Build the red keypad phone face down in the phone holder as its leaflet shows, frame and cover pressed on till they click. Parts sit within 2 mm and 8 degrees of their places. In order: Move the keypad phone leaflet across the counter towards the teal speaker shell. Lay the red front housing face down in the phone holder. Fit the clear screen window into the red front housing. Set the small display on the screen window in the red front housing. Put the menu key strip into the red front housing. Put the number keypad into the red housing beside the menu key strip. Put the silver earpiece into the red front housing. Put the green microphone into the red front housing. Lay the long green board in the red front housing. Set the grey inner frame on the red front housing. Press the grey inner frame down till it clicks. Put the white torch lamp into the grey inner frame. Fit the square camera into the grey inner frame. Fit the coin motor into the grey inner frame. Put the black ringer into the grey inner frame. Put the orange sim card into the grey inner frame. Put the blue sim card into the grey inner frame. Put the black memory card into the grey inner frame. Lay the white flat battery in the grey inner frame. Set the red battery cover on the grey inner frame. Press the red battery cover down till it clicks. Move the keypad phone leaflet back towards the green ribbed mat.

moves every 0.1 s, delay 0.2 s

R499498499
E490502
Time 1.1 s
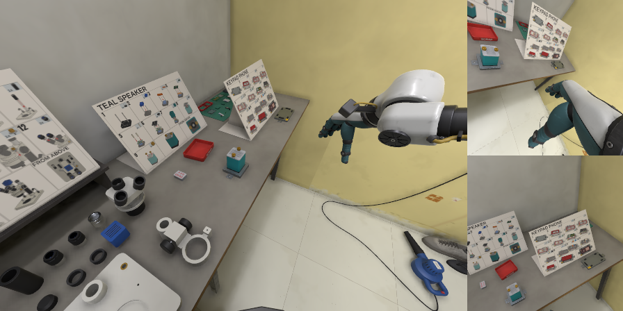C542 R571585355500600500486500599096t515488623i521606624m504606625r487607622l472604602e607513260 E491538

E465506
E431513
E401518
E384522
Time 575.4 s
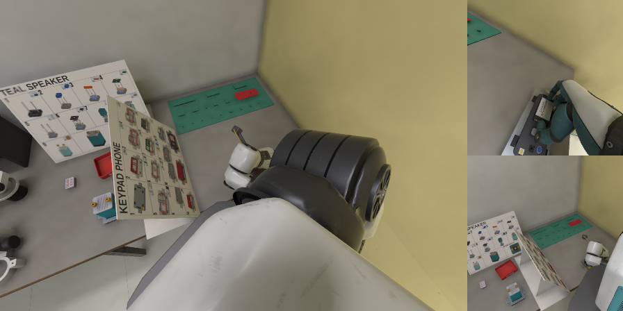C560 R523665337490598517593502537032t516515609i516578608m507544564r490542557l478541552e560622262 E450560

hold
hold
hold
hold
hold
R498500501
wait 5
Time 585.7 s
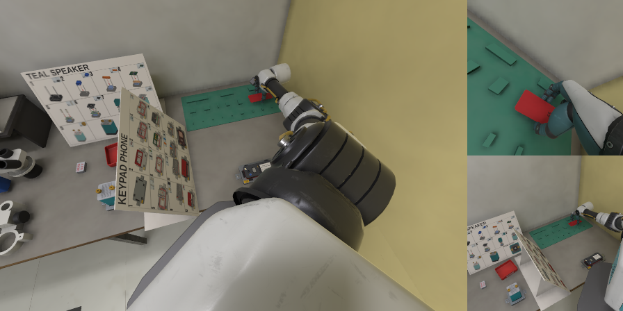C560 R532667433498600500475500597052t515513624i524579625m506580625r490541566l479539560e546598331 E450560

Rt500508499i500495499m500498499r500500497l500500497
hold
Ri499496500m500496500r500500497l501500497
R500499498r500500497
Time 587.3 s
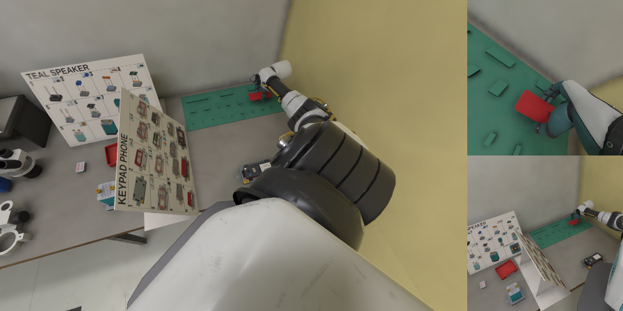C560 R532664432498600499476500597049t515515624i523578626m506578625r490541559l478541553e549597331 E450560

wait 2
R500493495500497500500
R499490490500492500500
R499490483501486500500
R497494478500482500500
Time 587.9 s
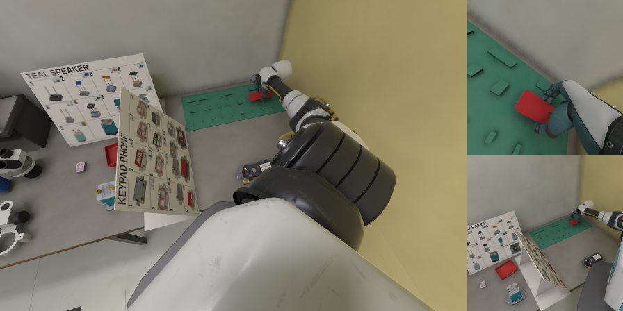C560 R532662430498600499468500595049t515515624i523578626m506578625r490541559l478541553e552596330 E450560

R497496475500481500500
R497496476500481501500
R497497476500480501500
R496497477500480500500
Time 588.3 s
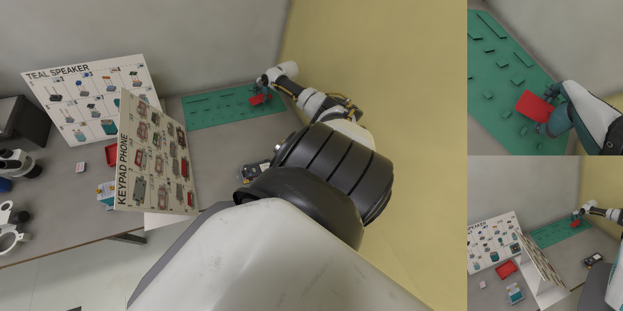C560 R531662422498600499447500585049t515515624i523578626m506578625r490541559l478541553e564590327 E450560

R496497476500480500500t499506499i500496499r500501499
R497497476499480500500
R497497476499480500500
R497497477500480501500
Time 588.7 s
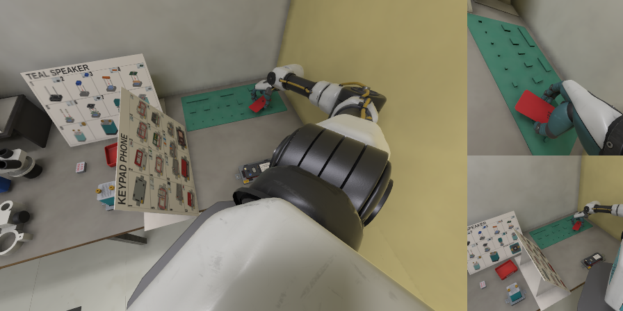C560 R530661412499600499423500563049t514514624i524577625m506578625r490542558l478541553e571581328 E450560

R497497477500480501500
R497497477500480500500
R497497476500481500500t502507500i500497500
R497497476499480500500
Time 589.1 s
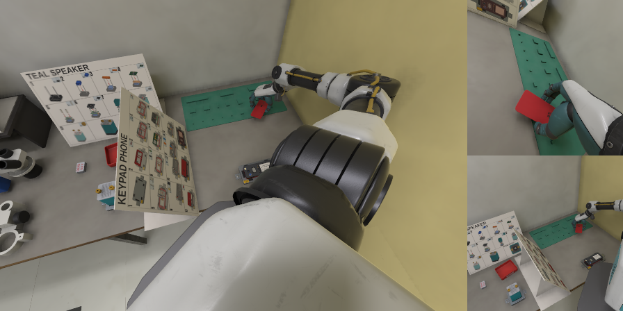C560 R529661404499600499409499542049t514514624i524577625m506578625r490542558l478541553e573574329 E450560

R497497476499480500500
R497497477500480500500
R498497476500481500500
R498497476499481500500
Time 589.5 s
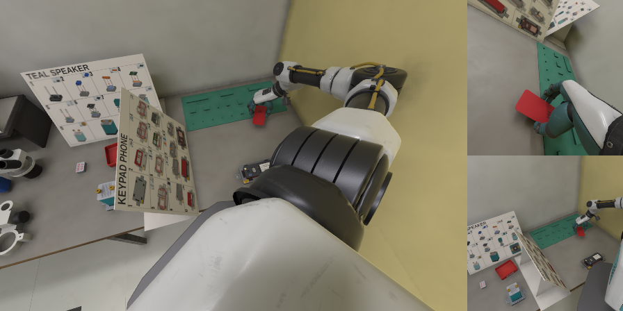C560 R528661394499600499401499515049t515515625i524578625m506578625r490542558l478541553e574571330 E450560

R497497476499480500500
R497497477500480500500
R497498476500480500500
R498498476499481500500
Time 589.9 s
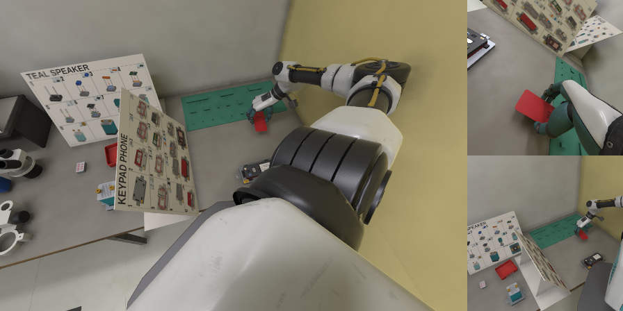C560 R526661385499600498401499486049t515515625i524578625m506578625r490542558l478541553e574569330 E450560

R497498476499481500500
R497497476500480500500
R497497476500480500500
R498497476500480500500
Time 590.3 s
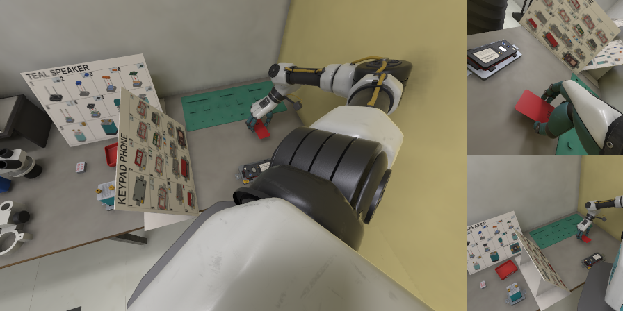C560 R525661376500600498409499459049t515515625i524578625m506578625r490542558l478541553e574568330 E450560

R498498476499481500500
R498497476499481500500
R497497476500480500500
R497497476500480500500
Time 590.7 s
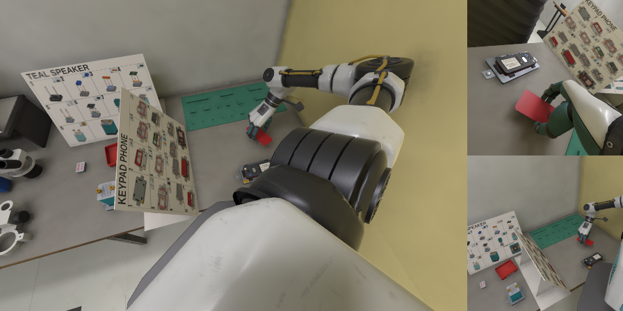C560 R524660365500600497426498433049t515515625i524578625m506578625r490542558l478541553e574567330 E450560

R497498475500480500500
R498498476499481500500
R498497476499481499500
R498497476500481500500
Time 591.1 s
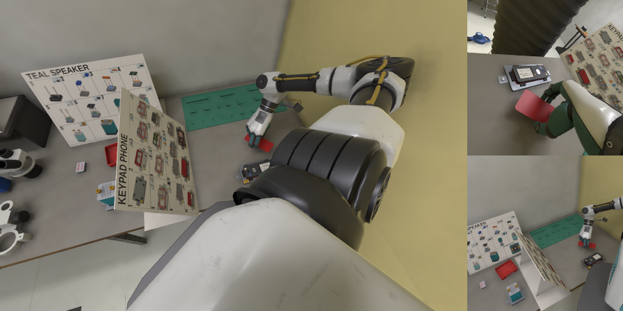C560 R524660356501600497448498414049t515515625i524578625m506578625r490542558l478541553e575567330 E450560

R498498475500480500500t499506499
R498498476500480500500
R497498476499481500500
R498498476499481499500
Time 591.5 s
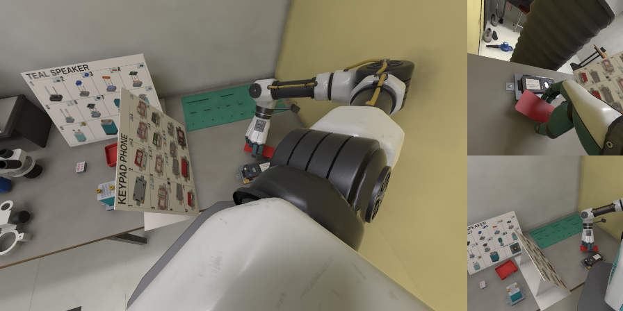C560 R523660347501600498472498404049t514515624i524578625m506578626r490542558l478541553e575569329 E450560

R498498476499480499500
R498498476500480500500
R498498476500481500500t501506500
R499499476500481500500
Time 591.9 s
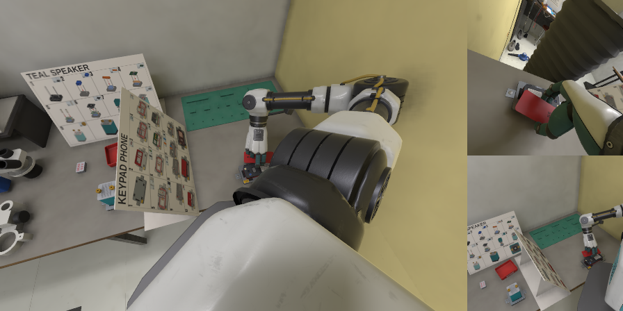C560 R522660337502600498500498400049t514515624i524578625m506578626r490542558l478541553e576577325 E450560

R499502480499485500500
R499504485499489499500
R498502492500494499500
R498500498
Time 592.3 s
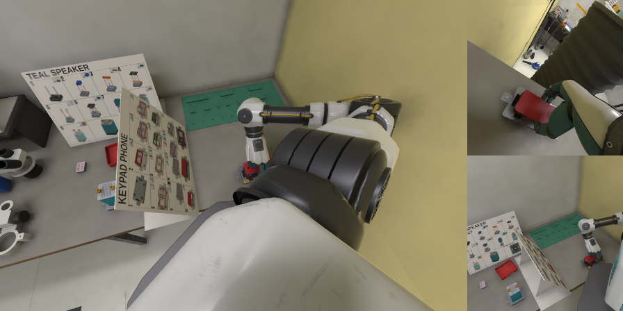C560 R522661329503600497522497402049t515514625i524578625m506578626r490542558l478541553e576587318 E450560

hold
hold
hold
hold
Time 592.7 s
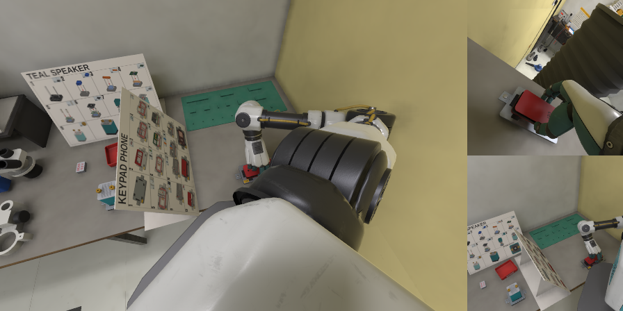C560 R522661329503600498524497403049t515514625i524578625m506578626r490542558l478541553e576589317 E450560

R499499500t502507499
R499500500
hold
R499499500
hold
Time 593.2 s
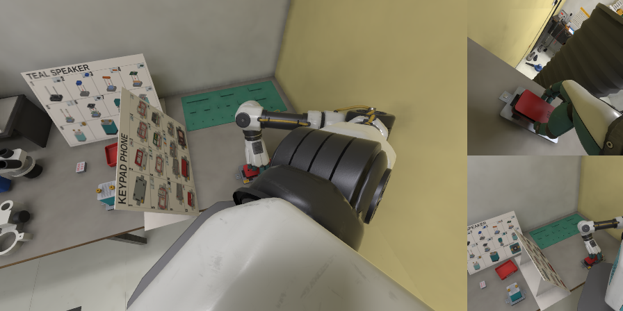C560 R522662329503600498524497403049t516515624i524578625m506578626r490542558l478541553e576590317 E450560

hold
hold
hold
Rt500506500m499497499
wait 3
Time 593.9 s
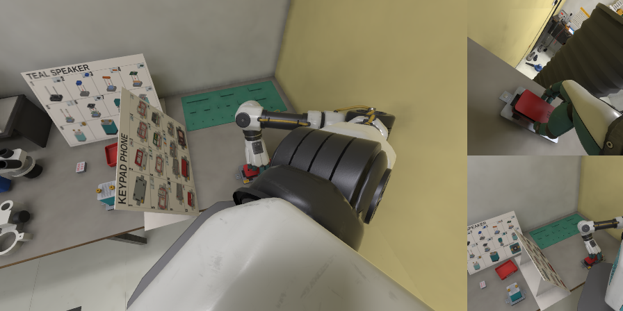C560 R522662329503600498524497403049t516514625i524578625m505578625r490542558l478541553e576590317 E450560

hold
hold
R499501499501499500500
R499504498502498500500t499507499
R499504498501498500500
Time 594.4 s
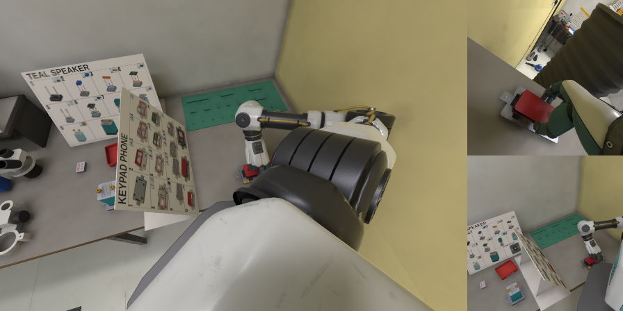C560 R522662329503600498524498403049t516514625i524578625m505578625r490542558l478541553e576590316 E450560

R499503499
hold
hold
R499499500
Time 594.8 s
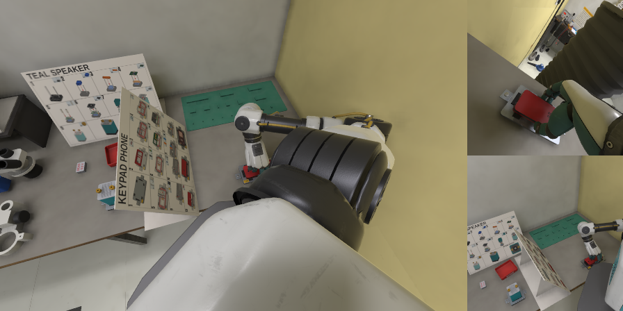C560 R522663329503600499526499403049t515514624i524578625m505578625r490542558l478541553e575593314 E450560

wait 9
R499500500
R499500500500501500500
hold
hold
hold
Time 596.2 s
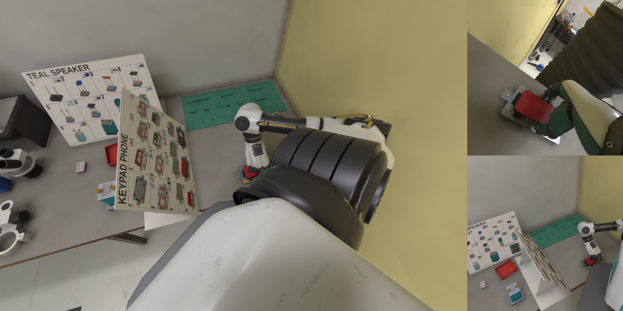C560 R522663329503600499525499403049t515515624i524578625m505578625r490542558l478541553e575593315 E450560

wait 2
Rt500503500i500498500m500499500
Rt499500500i500499500m500499500
Rt500498500i500502500m500502500
Rt500496500i500504500m500504500
Ri500504500m500504500
Ri500503500r500499502l500499501
Ri500502500r500500503l501498503
Rm501501500r500500504
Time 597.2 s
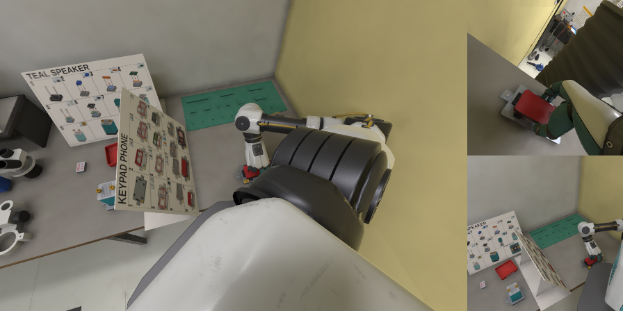C560 R522664329503600499525499403057t514511624i524582625m505582625r490542558l478541553e575593314 E450560

R499494499t501500500r500500503l501499503
R499487499l500499502
R499486500r500500502l500500502
Rr500500502l500500502
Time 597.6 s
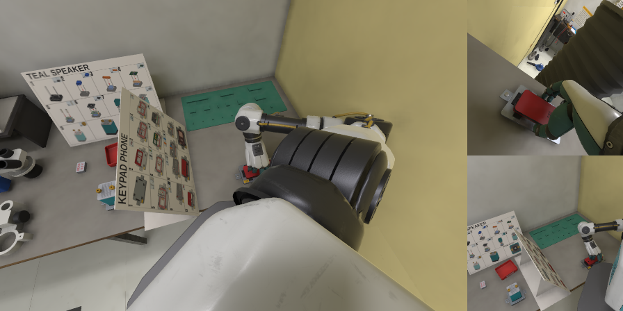C560 R522662329503600499525499403058t515510624i524583625m506583625r490541563l479539557e576589317 E450560

R499497500
Rr500499501l500500501
Rr500499501
hold
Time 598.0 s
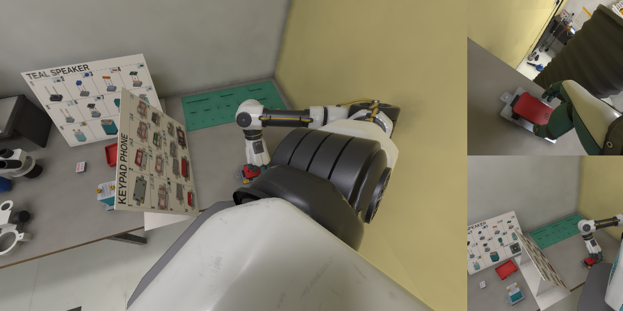C560 R522660329503600499525499403058t515510624i524583625m506583625r490541565l479539559e577586319 E450560

Rr500500501
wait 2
R499500499501500500500t500512500i500488500m500488500
R499502499
R499502499501500500500t500511500i500488500m500488500
Rt500509500m500495500
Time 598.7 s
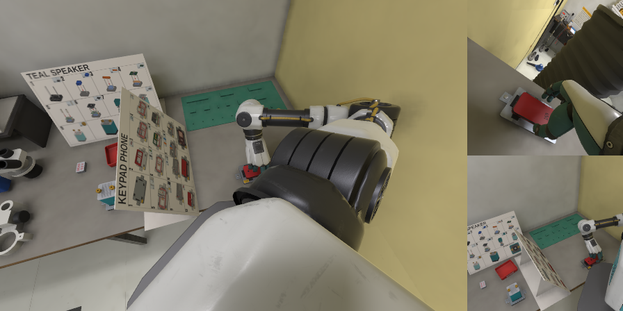C560 R522660329503600500525499403046t515516625i524577626m506577625r490541566l478539559e577586318 E450560

Rt500502500i500494500m500495500
Rt500503500m500496500
Ri499498500m500499500
Rt500508498i499496499m500497499r500500499l500500499
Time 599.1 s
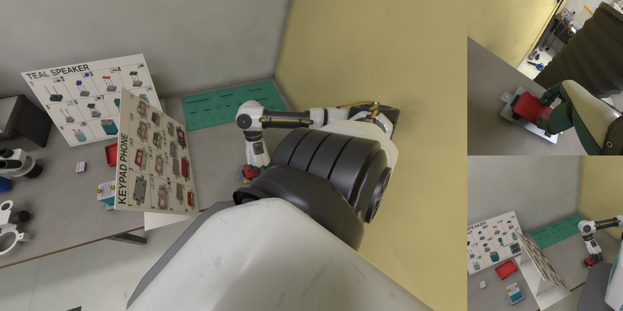C560 R522661329503600501525500403027t515525625i524566626m506567625r490541566l478539559e577587318 E450560

Rt500503499i500498499m500498499r500499500l501500500
R499501500t500499500i501500500m500501500
R499503500t500502500i500499500m500499500r499500500
R499504499t501509498i499496499m500496499r500500497l500500498
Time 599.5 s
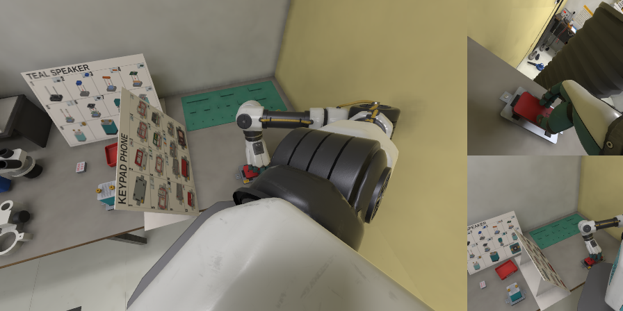C560 R522661329503600501525500403021t515529624i524564625m506565624r490540566l479539559e577587318 E450560

R499505499t501513497i499494499m500494499
R499507499t501511497i499495499r500500497l501500497
R499509500t500504499i499498500m500499500r500500497l501501497
R498510502t499489503i500505501m500506502r500500502l500500502
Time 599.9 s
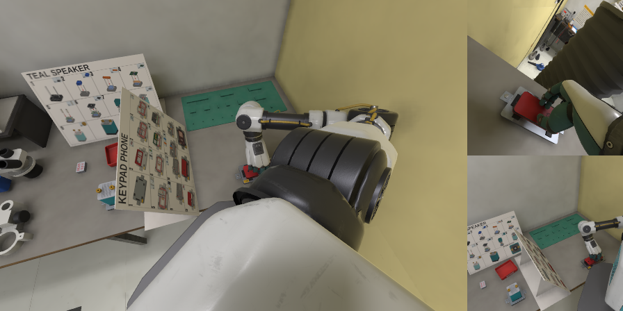C560 R523662329503600500525500403010t516537622i524561624m506561624r490540563l479539557e576590317 E450560

R498511502t499489503i501507502m500508503r500500502l500500502
R498511502t499487503i501508502m500509503l500499502
Rt498485504i501508503m500510504r500500502l500500502
Rt498482504m500511504
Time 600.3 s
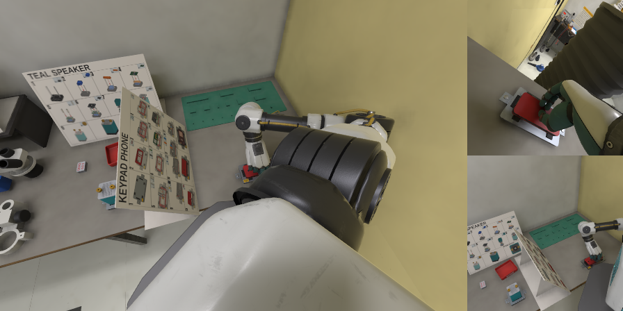C560 R523662330504600500526499403006t516539621i523561623m506560623r490540564l479539558e576591317 E450560

Rt498481505i501508504m500511505
Rt498479505i501509504m500511505
Rt497478504i501511503m501512504
Rt497477503i501512503m501512504
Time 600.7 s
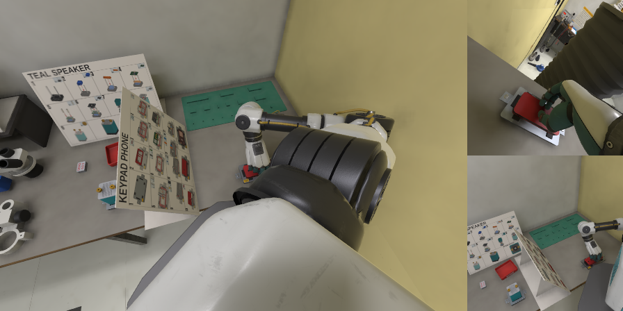C560 R523662330504600500526499403011t516537622i523561624m506562624r490540566l479539560e576591317 E450560

R499507501t497476503i501512503
R498502501t497475503i501513503
R498498500t497480502m501510504
R499494499t498492501
